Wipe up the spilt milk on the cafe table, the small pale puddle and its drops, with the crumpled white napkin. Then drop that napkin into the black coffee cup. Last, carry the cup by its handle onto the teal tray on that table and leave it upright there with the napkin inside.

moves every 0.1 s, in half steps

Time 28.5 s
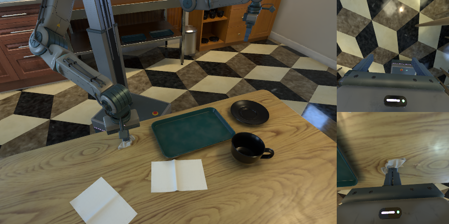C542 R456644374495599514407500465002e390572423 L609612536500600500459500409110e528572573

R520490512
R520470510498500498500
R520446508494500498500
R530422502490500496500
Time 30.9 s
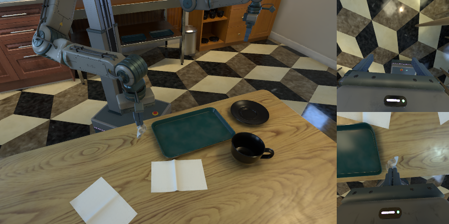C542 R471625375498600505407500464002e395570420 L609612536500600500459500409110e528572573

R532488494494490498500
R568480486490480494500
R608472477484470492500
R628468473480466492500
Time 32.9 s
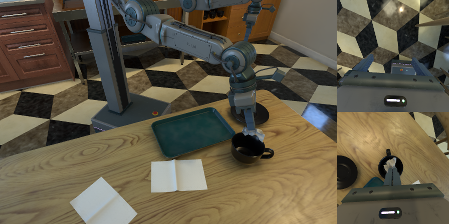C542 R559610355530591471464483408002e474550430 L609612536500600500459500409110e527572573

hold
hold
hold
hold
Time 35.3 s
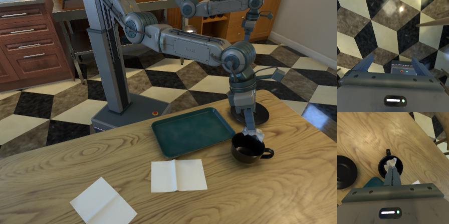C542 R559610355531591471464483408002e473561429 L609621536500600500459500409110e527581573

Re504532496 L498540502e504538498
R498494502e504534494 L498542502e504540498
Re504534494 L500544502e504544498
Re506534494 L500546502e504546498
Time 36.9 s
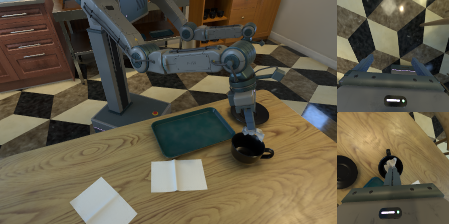C542 R559610355531591471464483408002e475587426 L609658536500600500459500409110e527616573

Re512526494 L498552502e502550498
Re512526496 L498552502e504550498
Re512524496 L498552502e504550498
Re512522496 L498550502e504550498
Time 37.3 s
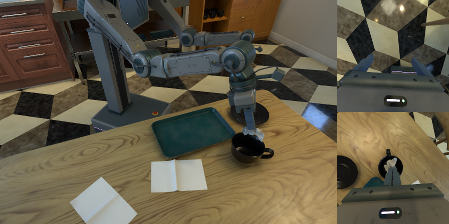C542 R559610355531591471464483408002e477592425 L609667536500600500459500409110e527626573

Re512522496 L498550502e504550498
Re512520496 L500548502e504550498
Re512520498 L500546502e504550498
Re512520496 L500544502e506550500
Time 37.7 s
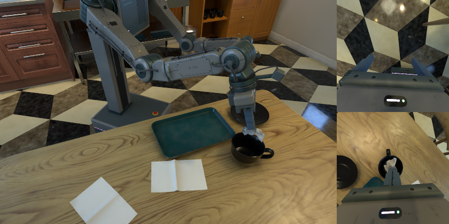C542 R559610355531591471464483408002e478596424 L609676536500600500459500409110e527635573

R498498504e512520496 L498542500e504550498
Re512516498 L498540500e504546498
Re510514498 L498536500e504538498
R498496502e508510498 L500532502e504532500
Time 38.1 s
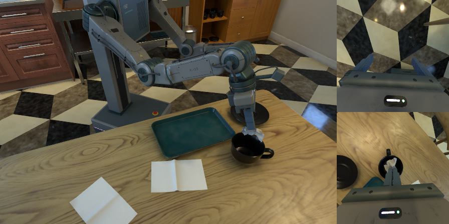C542 R559610355531591471464483408002e480600423 L609684536500600500459500409110e527643573

Re508508498 L500530502e504528500
Re508506500 L498528502e502526500
Re506504500 L498524502e502524500
Re506504500 L498520502e502520500
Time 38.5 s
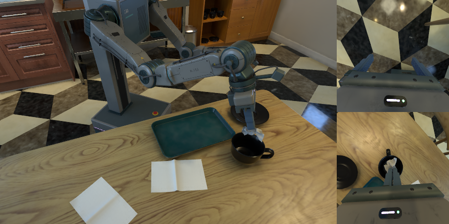C542 R559610355531591471464483408002e481602423 L609689536500600500459500409110e528649573

L498516502e502516498
L500514502e504512498
L500510502
hold
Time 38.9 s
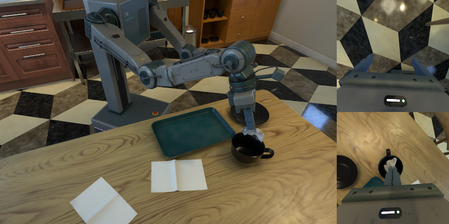C542 R559610355531591471464483408002e482602423 L609692537500600500459500409110e528651573

hold
L498500500
hold
hold
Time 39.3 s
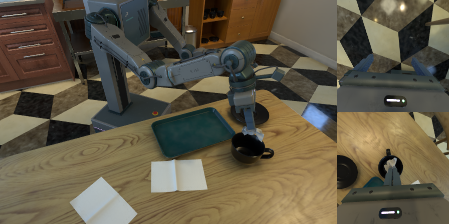C542 R559610355531591471464483408002e482602423 L609692536500600500459500409110e528652573

hold
R498502502502498500500
R494518502510498502500
R490538500520498506500
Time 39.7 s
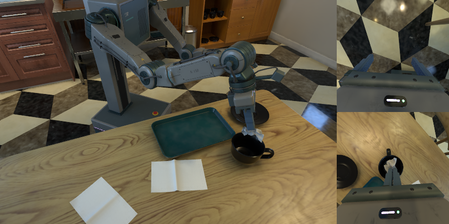C542 R559611355531591473465484408002e481602423 L609692536500600500459500409110e527652573

R488556500522498506500
R492564500518498506500
R494568502
R498568502
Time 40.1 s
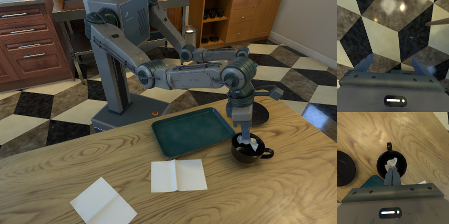C542 R558622354528595483466493406002e480601421 L609692536500600500459500409110e527652573

R498564502
R498554502500500500536
R498534504
R498514504
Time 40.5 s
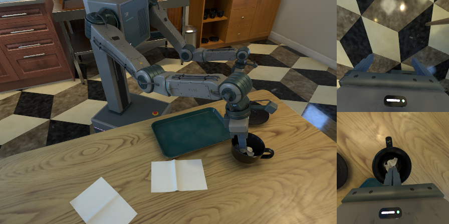C542 R558632354527595484466494406002e479607422 L609692536500600500459500409110e527652573

hold
hold
hold
hold
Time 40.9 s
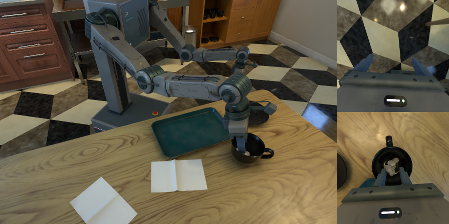C542 R558632354527595484466494406038e479607422 L609692536500600500459500409110e527652573

hold
R498492502500500498500
R502466502498500494500
R510440498498500488500
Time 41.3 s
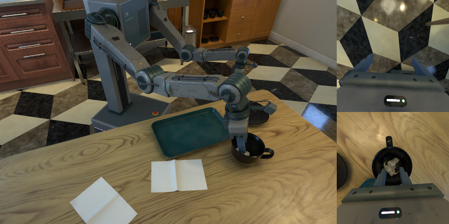C542 R558632354528595484466494406038e479607422 L609692536500600500459500409110e527652573

R522432496496498480500
R534442492494498472500
R546464488494498464500
R554480484492498460500
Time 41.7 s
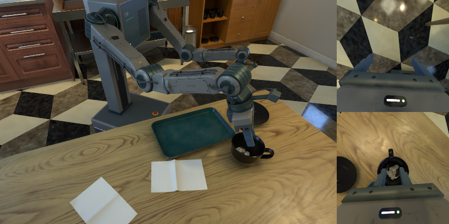C542 R563622353542589481466496406038e478606421 L609692536500600500459500409110e527652573

R554488484492498458500
R550490488492498462500
R536492492496498472500
R522494498498498484500
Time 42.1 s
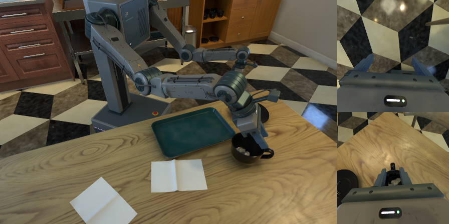C542 R571621350559578479467499406038e476609420 L609692536500600500459500409110e527652573

R508496500498500492500
R502496502498500496500
hold
hold
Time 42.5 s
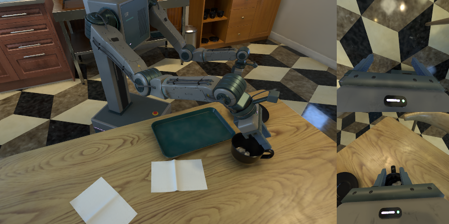C542 R573621350563575478467500406038e476610420 L609692536500600500459500409110e527652573

hold
hold
R500496502
hold
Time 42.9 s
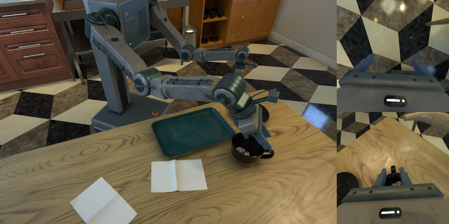C542 R573621350563575478467500406038e476609420 L609692536500600500459500409110e527652573

hold
R500498504
hold
hold
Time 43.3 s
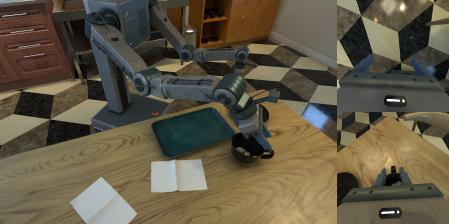C542 R573621350563575478467500406038e476609420 L609692536500600500459500409110e527652573

hold
R510514500
R522532496500498500500
R532546494
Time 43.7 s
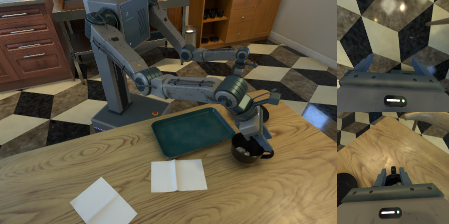C542 R575623349563575479467500406038e477608421 L609692536500600500459500409110e527652573

R532546492500496500500
R526542494
R518532496
R510520502
